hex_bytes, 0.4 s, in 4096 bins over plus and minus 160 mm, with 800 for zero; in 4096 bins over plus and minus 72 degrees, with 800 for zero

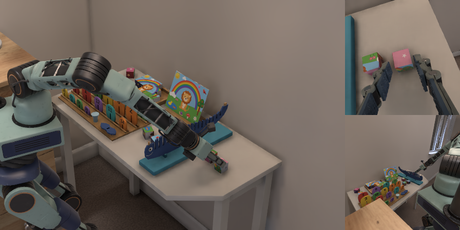R 170 1249 1599, 51 74 43, 64 1 -77, 44. Base. Camera 1312, 1 55 83, 100 -1 0

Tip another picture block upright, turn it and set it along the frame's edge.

7248018F8800800800AE2800800800
